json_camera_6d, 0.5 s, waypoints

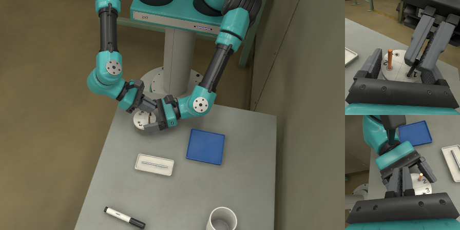R -76 -28 1261, 82 46 34, -21 79 -58, 6. L -95 10 1287, -97 24 -3, -22 -80 56, 79. Camera 1111, 6 -58 -81
{"right": {"position": [-0.076, -0.028, 1.261], "rotation": [0.531, -0.404, -0.745, -0.206, 0.791, -0.576], "gripper": 0.006}, "left": {"position": [-0.095, 0.010, 1.287], "rotation": [-0.115, -0.549, -0.828, -0.217, -0.800, 0.560], "gripper": 0.079}}

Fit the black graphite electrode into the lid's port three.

{"right": {"position": [-0.075, -0.034, 1.253], "rotation": [0.533, -0.403, -0.743, -0.203, 0.792, -0.576], "gripper": 0.000}, "left": {"position": [-0.095, 0.011, 1.287], "rotation": [-0.114, -0.548, -0.828, -0.218, -0.800, 0.560], "gripper": 0.073}}
